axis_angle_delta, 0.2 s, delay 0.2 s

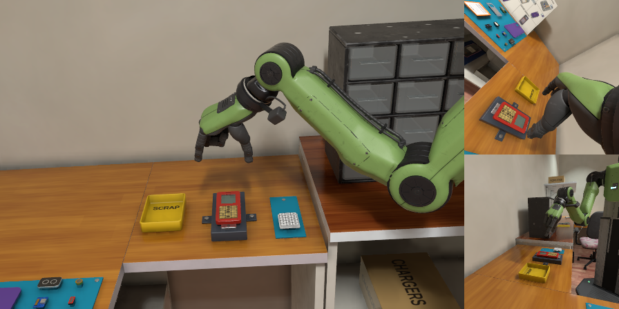R 603 -180 155, 14 -29 -95, 93 36 3, 56, tips 15 -1 125, 15 97 126, 7 43 74, -10 40 66. Base. Camera 208 530 560, 42 -79 -44, -89 -44 -6

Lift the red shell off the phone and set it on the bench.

position: 0.5 -0.8 -3.5; rotation: -0.68 -0.25 0.69 8.2; gripper: 4.7; thumb: 0.0 0.7 -0.1; index: 0.0 -0.9 -0.1; middle: 0.0 0.0 0.1; ring: 0.0 0.0 0.0
base: 0.0 0.0 0.0
